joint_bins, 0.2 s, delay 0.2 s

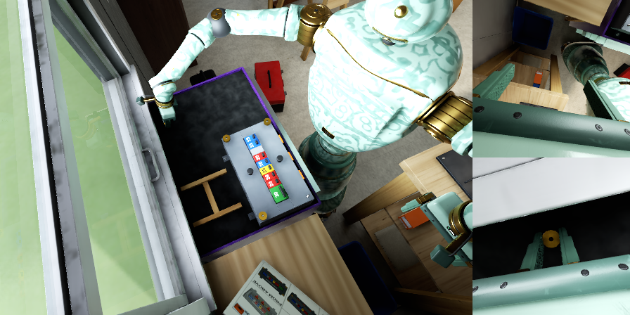R joints 95 54 -104 67 -113 75 10, 593 -463 14, 25 -7 -97, -29 -96 0, 24. L joints 148 70 -109 110 -123 150 -32, 347 368 302, -2 0 -100, -23 -97 0, 110. Torso joints 368. Base. Camera 676 194 907, -20 -35 -91, -77 63 -8

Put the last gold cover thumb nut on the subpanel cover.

133 130 127 133 126 132 129 33 128 128 128 128 128 128 128 255 128 128 128 128
